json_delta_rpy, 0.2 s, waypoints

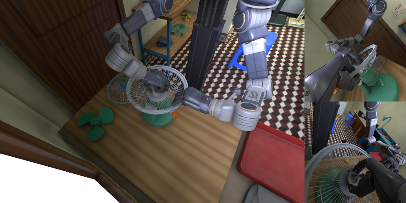R 466 -1 200, 0 0 -100, -67 74 1, 37, tips 15 21 124, 23 73 125, 6 73 124, -10 40 63, -21 39 57. L 467 114 201, 4 -62 -78, 4 78 -62, 0, tips 15 -37 124, 21 -49 124, 5 -50 124, -13 -52 122, -28 -64 109. Base. Camera 788 241 686, -44 -38 -82, -56 82 -8

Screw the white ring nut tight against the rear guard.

{"right": {"position": {"x": -0.9, "y": 1.5, "z": -0.5}, "rotation": {"roll": 0.0, "pitch": 0.1, "yaw": -9.5}, "grip": 0.22, "thumb": {"thumb_x": 2.0, "thumb_y": 20.5, "thumb_z": -5.0}, "index": {"index_x": -1.0, "index_y": -9.7, "index_z": -2.1}, "middle": {"middle_x": 0.0, "middle_y": -9.6, "middle_z": -1.9}, "ring": {"ring_x": 0.0, "ring_y": 0.1, "ring_z": -2.3}, "little": {"little_x": 0.5, "little_y": 1.0, "little_z": -2.1}}, "left": {"position": {"x": -0.8, "y": 0.6, "z": 0.4}, "rotation": {"roll": -0.3, "pitch": 0.0, "yaw": 0.0}, "thumb": {"thumb_x": -0.1, "thumb_y": -30.2, "thumb_z": -15.0}, "index": {"index_x": -1.4, "index_y": 17.9, "index_z": -9.1}, "middle": {"middle_x": 0.0, "middle_y": 1.3, "middle_z": -0.9}, "ring": {"ring_x": 0.9, "ring_y": 2.5, "ring_z": -1.9}, "little": {"little_x": -0.1, "little_y": 3.2, "little_z": -0.6}}}
